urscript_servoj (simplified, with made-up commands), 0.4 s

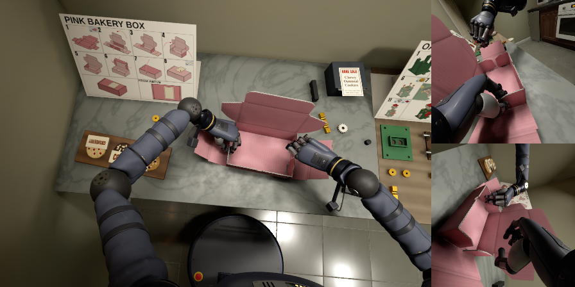R joints 15 43 -39 121 42 -42 -38, 482 -104 127, 58 6 -81, 19 96 20, 11, tips 18 28 106, 18 66 107, 6 44 74, -10 40 66, -21 39 60. L joints 49 36 -68 74 111 -69 -64, 471 118 48, -30 -16 -94, -4 99 -15, 0, tips 16 -40 124, 24 -52 125, 6 -53 126, -10 -43 56, -21 -42 51. Torso joints 844. Base. Camera 245 155 947, 26 1 -97, 10 -100 1
right: servoj([0.2649, 0.7580, -0.6729, 2.1102, 0.7292, -0.7347, -0.6568])
right: rq_move(225)
right: set_thumb([0.018, 0.028, 0.106])
right: set_index([0.018, 0.066, 0.107])
right: set_middle([0.006, 0.044, 0.074])
right: set_ring([-0.010, 0.040, 0.066])
right: set_little([-0.021, 0.039, 0.060])
left: servoj([0.8593, 0.6351, -1.1908, 1.2838, 1.9342, -1.1970, -1.1250])
left: rq_move(255)
left: set_thumb([0.016, -0.040, 0.124])
left: set_index([0.024, -0.052, 0.125])
left: set_middle([0.006, -0.053, 0.126])
left: set_ring([-0.010, -0.043, 0.056])
left: set_little([-0.021, -0.042, 0.051])
set_torso([0.844])
set_base([0.000, 0.000, 0.0000])

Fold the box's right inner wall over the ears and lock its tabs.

right: servoj([0.3387, 0.9917, -0.6278, 2.0914, 1.2193, -0.7860, -0.8031])
right: set_thumb([0.018, 0.028, 0.107])
right: set_index([0.017, 0.066, 0.107])
right: set_little([-0.022, 0.039, 0.060])
left: servoj([0.8570, 0.6191, -1.1975, 1.2474, 1.9326, -1.2047, -1.1340])
left: set_thumb([0.015, -0.056, 0.117])
left: set_index([0.021, -0.043, 0.121])
left: set_middle([0.005, -0.042, 0.120])
left: set_little([-0.022, -0.042, 0.051])
set_base([0.000, 0.000, -0.0003])
